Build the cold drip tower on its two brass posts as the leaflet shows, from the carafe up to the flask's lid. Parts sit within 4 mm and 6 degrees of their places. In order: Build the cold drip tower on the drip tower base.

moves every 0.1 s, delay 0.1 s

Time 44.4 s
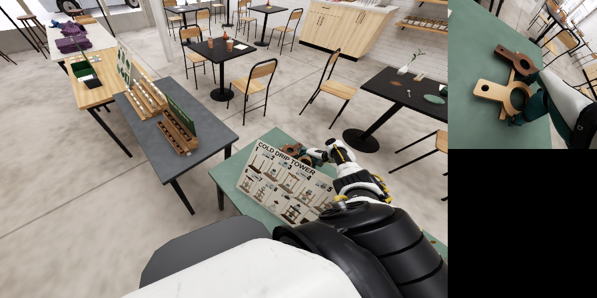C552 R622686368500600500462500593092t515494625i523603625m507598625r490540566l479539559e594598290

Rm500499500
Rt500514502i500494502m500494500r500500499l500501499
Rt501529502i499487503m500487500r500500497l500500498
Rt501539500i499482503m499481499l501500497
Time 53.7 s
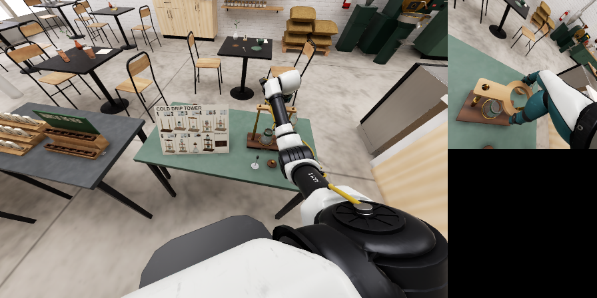C552 R570620412501600500539499592083t515498625i524597627m507596625r490542556l478541551e558599313

R500498499
hold
R500500499
R499502499
R499504499t500535499i499487502m500478499r500501500
R499502498
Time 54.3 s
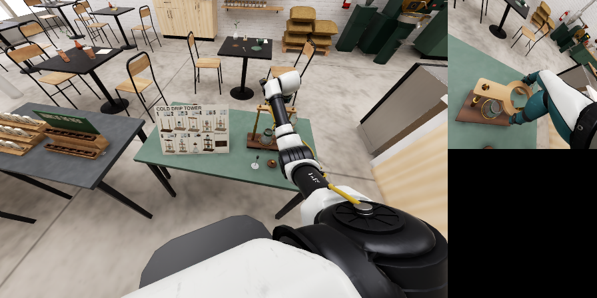C552 R570621412501600500539499592083t515498625i524597627m507596625r490542556l478541551e558599313

R499500498
hold
hold
R500505499500500499500
R499514499
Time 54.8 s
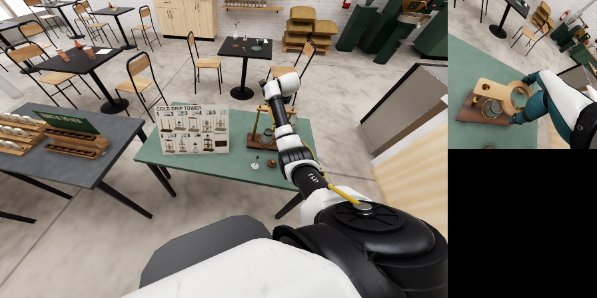C552 R570622412501600500539499592083t515498625i523598627m507596626r490543556l478541551e557600313

R499524499
R499528499
R500531498500500499500
R500530498
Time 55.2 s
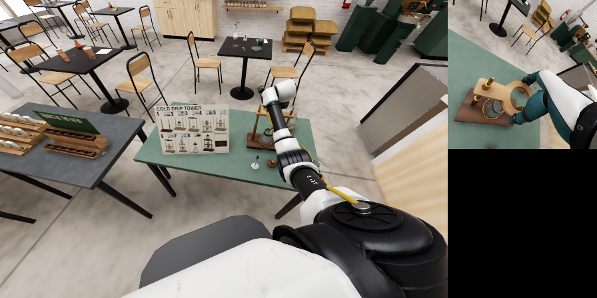C552 R570631412502600500539499592083t515498625i523597627m507596626r490543556l478541551e557602311

R499531498500500499500
R499530498
R499526499
R499521499501500499500
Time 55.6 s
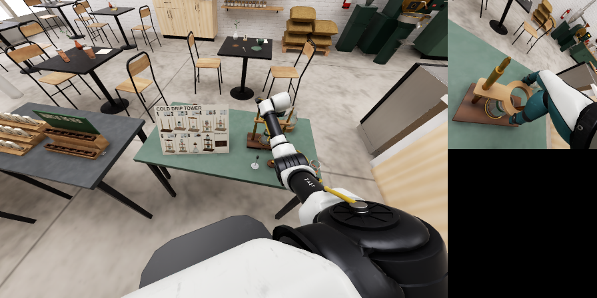C552 R570644412503600499539499592083t515498625i523597627m507596626r490543556l478541551e555604310

R499515499
R499509498
hold
R499499499500500500500
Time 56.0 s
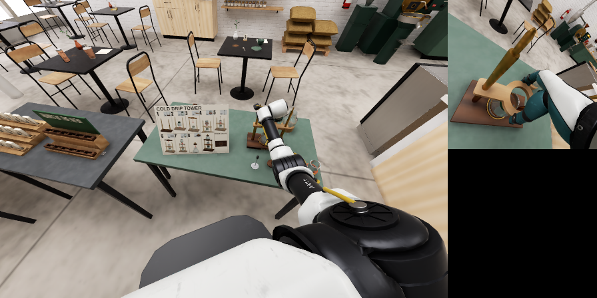C552 R570651412504600500539499592083t515498625i523597627m507596626r490543556l478541551e553605309

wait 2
Rt501526501i499490502m499483499
R500499498t500509501i500497501m500494500
Rt500499500i500501500m500501500
Rt500497500i500502499m500503500
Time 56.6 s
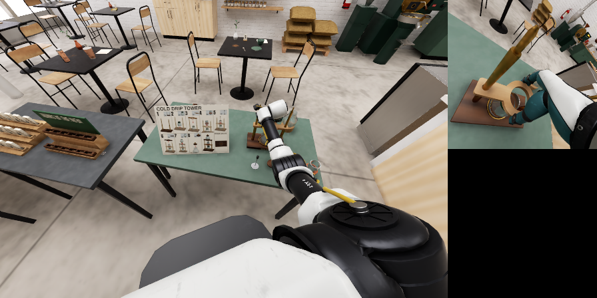C552 R570652412504600500539499592085t515497625i523599626m507597626r490543556l478541551e553605309

Rt500496499i500502499m500505500
Rt500493499i500504499m500509500r500498503l500500503
Rt500493498i500507498m500507500r500497504l500499503
R499498499i500508497r500498507l501498506
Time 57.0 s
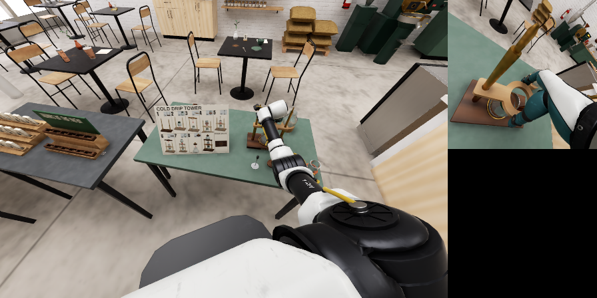C552 R570652412504600500539499592096t515491624i523601626m507604626r490542558l478541553e553605309

R499495499t500499500i500504499
R499485499r500500504l500500503
R499474497500501500500r500500502l500500502
R495468486501506502500r500500502l500500502
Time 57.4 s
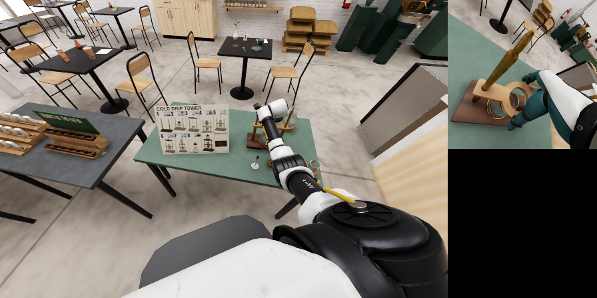C552 R570649412504600500539499592096t515488623i523606624m507606626r490540564l479540558e553605309

R492471472502511504500
R491483461502515505500
R494492457503517505500
R500502457503518506500
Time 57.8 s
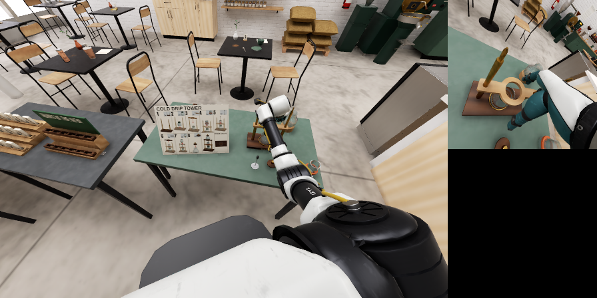C552 R567641401499600503553498585096t515488623i523606624m507606626r490540566l479539559e558611302

R508506459503518506500
R519510462504518506500
R528513465504518505500
R539516468505518505500
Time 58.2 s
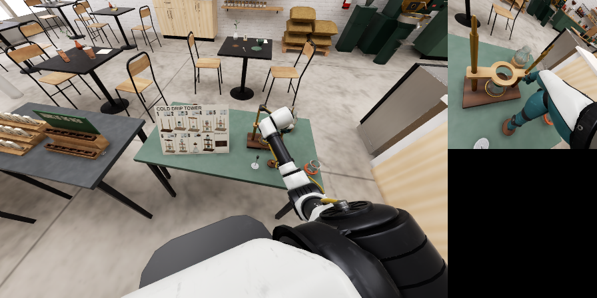C552 R572644386492599510572499569096t515488623i523606624m507606626r490540566l479539559e566617289

R544517472505517505500
R545517475506517504500
R542515478506517504500
R539512480507518504500
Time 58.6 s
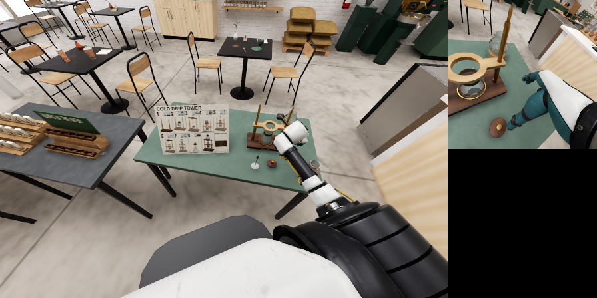C552 R589651376490598520587499549096t515488623i523606624m507606626r490540566l479539559e584614275

R538509480507518503500
R536506479507518502500
R536504477506518502500
R537502476507518502500
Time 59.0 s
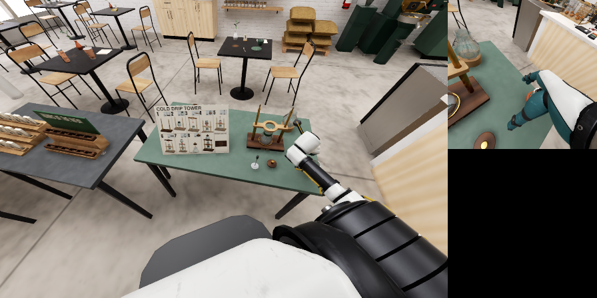C552 R604655368492595532596499526096t515488623i523606624m507606626r490540566l479539559e598606267

R537501476506518501500
R535503477506516500500
R531506479505514500500
R522511485503510500500
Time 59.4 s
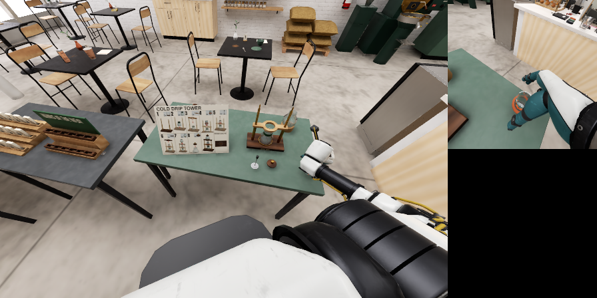C552 R617656360498592540600500506096t515488623i523606624m507606626r490540566l479539559e609593263

R513513491502507500500
R505509495
hold
R499499500
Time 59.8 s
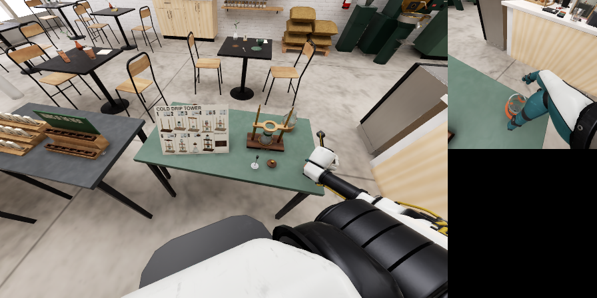C552 R624661356502590543600500495096t515488623i523606624m507606626r490540566l479539559e609593260

hold
hold
R499506500t500513501i500485501m500488499
R500514500
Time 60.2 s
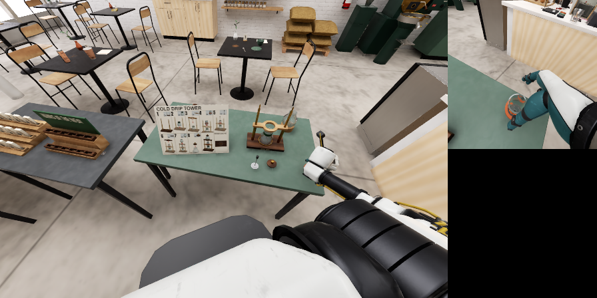C552 R625661356502590543600500495096t515488623i523605624m507606626r490540566l479539559e609593260

R500521500t500513501i500487500m500489500
R499522501m500495500
R498520501t500503498i500497500m500495500
R498515501500501500500m500495500
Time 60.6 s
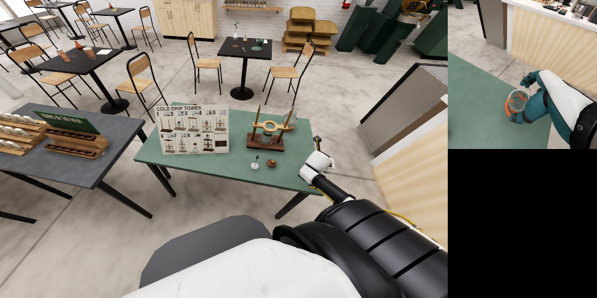C552 R625669356502590543600500495073t515503625i523590625m507593625r490540566l479539559e603602259

R499508501t501506500i500495500
R499502500500500500500t500501500i501500500
R499499500
Ri500502500
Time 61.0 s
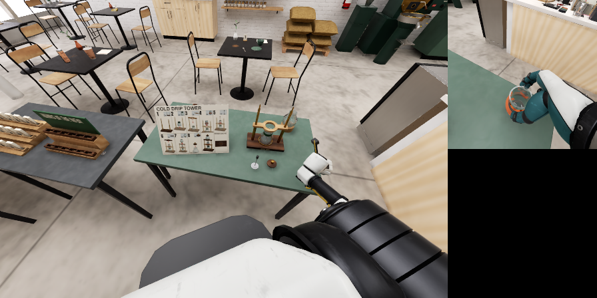C552 R625673356502590543600500495066t515507624i524587625m507588625r490540566l479539559e599606259

hold
R499498500
hold
R499498501
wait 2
R499499500
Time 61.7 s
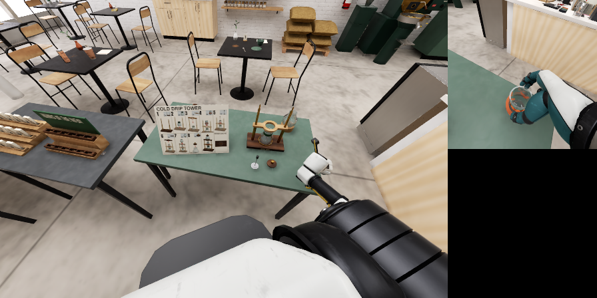C552 R625673357502590543600500495068t515506624i523588625m507588625r490540566l479539559e599606260

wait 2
Rt500506500i500494500m500495500
hold
Rt500506500m500495500
Rt500505500i500495500m500495500
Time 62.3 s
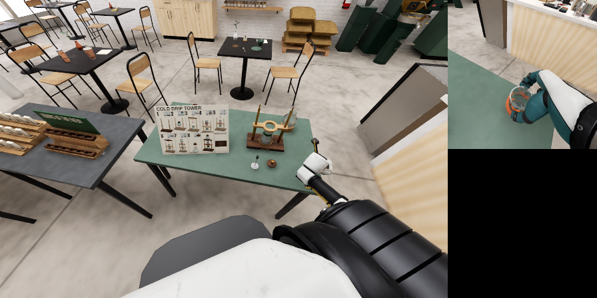C552 R625673357502590543600500495060t515510624i523584625m507585625r490540566l479539559e599606260

Rt500504500i500495500m500495500
Rt500499500i500495500m500495500
Ri500495500m500495500
Rt500505500i500499500m500498500
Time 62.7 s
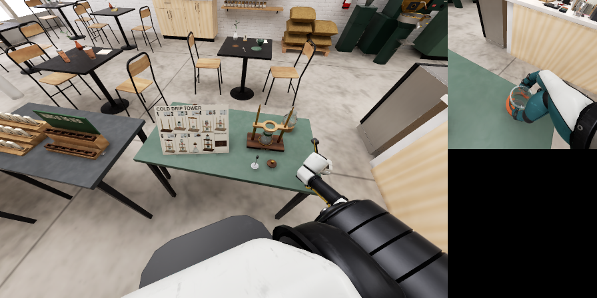C552 R625673357502590543600500495052t515512624i523579625m507580625r490540566l479539559e599606260

Rt501516499i500496500m500496499r500500498l500500498
Rt502525496i499493499m499493498r500500497
R499492500t502525495i499490498m499490497l501500497
R499480500t501524496i499487498m499487497r500500497
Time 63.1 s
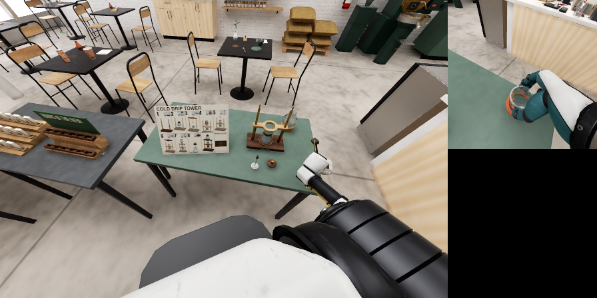C552 R625673357502590543600500495050t515514624i524578626m507579626r490540565l478539558e599606260

R494467506t501523496i499486498m500486497r500500497l501501498
R485460514l500500498
R474460524r500500497l500500498
R466464531
